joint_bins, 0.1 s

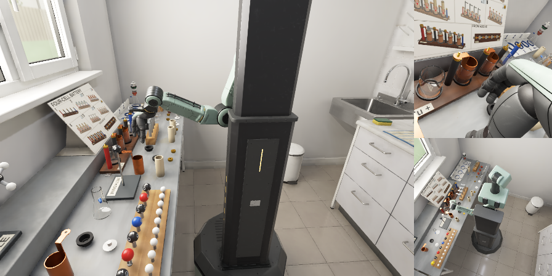R joints -101 12 103 -33 -94 66, 75 545 153, -7 12 -99, 87 50 0, 64, tips 20 15 149, 31 98 150, 8 98 150, -13 48 80. Torso joints 739. Base. Camera -938 286 627, 90 -7 -44, -7 -100 1

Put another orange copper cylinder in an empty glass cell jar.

129 128 128 129 128 127 141 128 128 128 128 128 128 128 128 128 128 128 128 128 110 128 127
